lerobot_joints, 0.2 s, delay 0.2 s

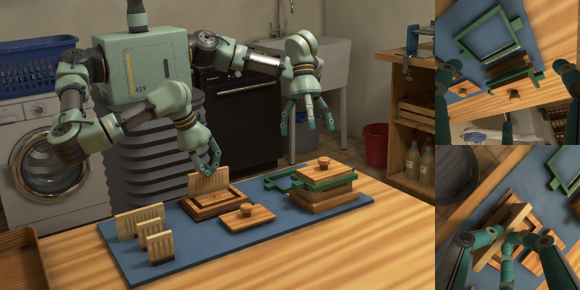R joints 68 21 -69 110 -139 108 -147, 440 21 105, 2 34 -94, 96 25 11, 6, tips 0 -15 147, 2 7 142, -10 5 145. L joints 52 57 -32 117 -148 121 93, 498 316 176, 37 -17 -91, 4 98 -17, 140, tips 0 78 147, 67 -39 147, -68 -39 147. Torso joints 345. Base. Camera 1539 -467 622, -85 40 -35, 45 89 -8
{"right_j1.pos": 67.9, "right_j2.pos": 20.8, "right_j3.pos": -68.6, "right_j4.pos": 110.2, "right_j5.pos": -139.1, "right_j6.pos": 108.0, "right_j7.pos": -147.1, "right_grip.pos": 4, "right_thumb_x.pos": 0.0, "right_thumb_y.pos": -15.4, "right_thumb_z.pos": 147.2, "right_index_x.pos": 1.7, "right_index_y.pos": 7.0, "right_index_z.pos": 142.1, "right_middle_x.pos": -9.8, "right_middle_y.pos": 4.6, "right_middle_z.pos": 145.0, "left_j1.pos": 51.8, "left_j2.pos": 57.1, "left_j3.pos": -31.8, "left_j4.pos": 117.3, "left_j5.pos": -148.4, "left_j6.pos": 120.8, "left_j7.pos": 93.1, "left_grip.pos": 98, "left_thumb_x.pos": 0.0, "left_thumb_y.pos": 77.8, "left_thumb_z.pos": 146.6, "left_index_x.pos": 67.3, "left_index_y.pos": -38.7, "left_index_z.pos": 146.5, "left_middle_x.pos": -67.7, "left_middle_y.pos": -39.2, "left_middle_z.pos": 146.8, "t1.pos": 345.4, "forward.pos": 0.0, "left.pos": 0.0, "turn_left.pos": 0.0}

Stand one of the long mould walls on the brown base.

{"right_j1.pos": 65.1, "right_j2.pos": 22.6, "right_j3.pos": -67.0, "right_j4.pos": 111.0, "right_j5.pos": -138.6, "right_j6.pos": 105.1, "right_j7.pos": -147.8, "right_grip.pos": 4, "right_thumb_x.pos": 0.0, "right_thumb_y.pos": 10.2, "right_thumb_z.pos": 132.2, "right_index_x.pos": -4.4, "right_index_y.pos": -13.9, "right_index_z.pos": 131.0, "right_middle_x.pos": -2.8, "right_middle_y.pos": -7.4, "right_middle_z.pos": 139.0, "left_j1.pos": 51.7, "left_j2.pos": 57.1, "left_j3.pos": -31.8, "left_j4.pos": 117.3, "left_j5.pos": -148.4, "left_j6.pos": 120.8, "left_j7.pos": 93.1, "left_grip.pos": 98, "left_thumb_x.pos": 0.0, "left_thumb_y.pos": 77.5, "left_thumb_z.pos": 146.2, "left_index_x.pos": 67.1, "left_index_y.pos": -38.6, "left_index_z.pos": 146.1, "left_middle_x.pos": -67.1, "left_middle_y.pos": -39.2, "left_middle_z.pos": 146.1, "t1.pos": 345.4, "forward.pos": 0.2, "left.pos": 0.0, "turn_left.pos": 0.0}
